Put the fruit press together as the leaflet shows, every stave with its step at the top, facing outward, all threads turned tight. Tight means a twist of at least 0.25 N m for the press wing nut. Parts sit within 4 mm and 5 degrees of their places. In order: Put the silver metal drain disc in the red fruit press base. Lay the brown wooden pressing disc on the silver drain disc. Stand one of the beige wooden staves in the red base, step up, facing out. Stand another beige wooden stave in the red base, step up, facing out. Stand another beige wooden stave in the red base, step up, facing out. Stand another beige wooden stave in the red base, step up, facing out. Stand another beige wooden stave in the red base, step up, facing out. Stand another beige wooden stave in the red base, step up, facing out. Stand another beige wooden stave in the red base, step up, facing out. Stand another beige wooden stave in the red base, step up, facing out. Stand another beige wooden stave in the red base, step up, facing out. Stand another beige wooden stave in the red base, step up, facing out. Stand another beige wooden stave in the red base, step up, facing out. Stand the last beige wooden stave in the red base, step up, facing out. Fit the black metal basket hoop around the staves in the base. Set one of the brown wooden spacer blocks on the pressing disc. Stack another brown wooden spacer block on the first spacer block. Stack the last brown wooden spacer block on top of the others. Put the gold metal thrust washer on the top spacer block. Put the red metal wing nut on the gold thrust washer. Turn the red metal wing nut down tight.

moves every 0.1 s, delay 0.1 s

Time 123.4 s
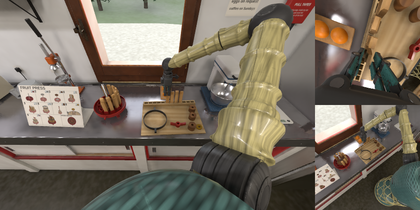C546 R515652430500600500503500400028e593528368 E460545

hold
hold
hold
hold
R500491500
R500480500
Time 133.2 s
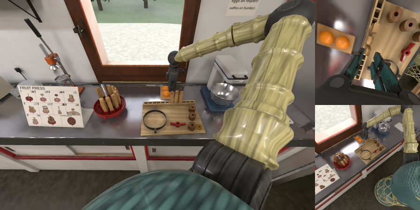C546 R523643430500600500503500400028e601524361 E460545

R499501498500500500500
hold
hold
R501500501
hold
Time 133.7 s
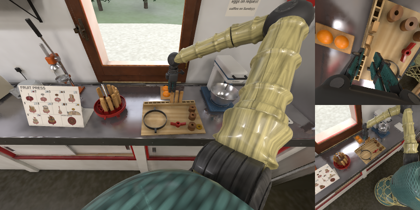C546 R524644430500600500503500400028e602525362 E460545

hold
hold
hold
R498499498
R498499498
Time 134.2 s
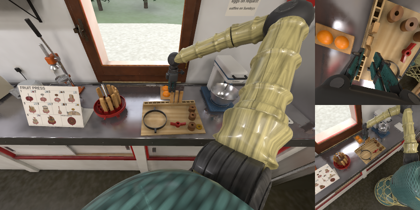C546 R524644430500600500503500400028e601525361 E460545

R499499499
hold
hold
hold
R500507500
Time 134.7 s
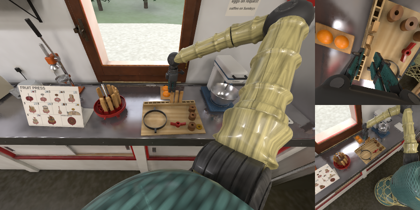C546 R523644430500600500503500400028e602525362 E460545

R501515501
R501519501
R500517500
R499510499
hold
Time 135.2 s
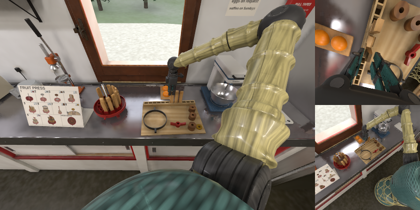C546 R524652431500600500502500400028e600528364 E460545

hold
R500499499500500500472
hold
hold
hold
